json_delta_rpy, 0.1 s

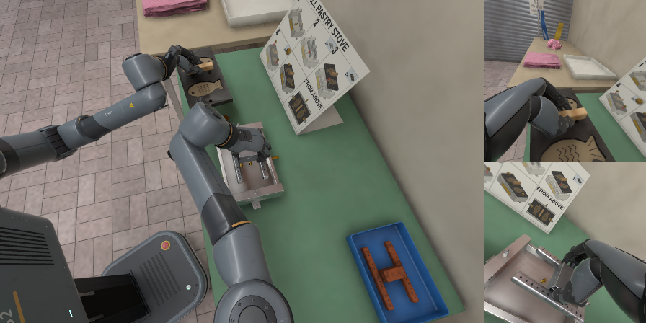R 598 52 128, -1 -1 -100, 91 -41 -1, 50, tips 16 15 124, 27 81 125, 6 81 125, -15 74 121. L 634 371 173, 68 -21 -70, -29 -96 0, 11, tips 17 -34 123, 25 -61 125, 6 -61 124, -13 -55 121. Base. Camera 406 -178 723, 25 33 -91, 81 -58 1

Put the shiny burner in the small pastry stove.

{"right": {"position": {"x": 0.9, "y": 1.7, "z": -11.2}, "rotation": {"roll": -0.1, "pitch": 0.1, "yaw": 0.5}, "grip": 0.37}, "left": {"grip": 0.00}}
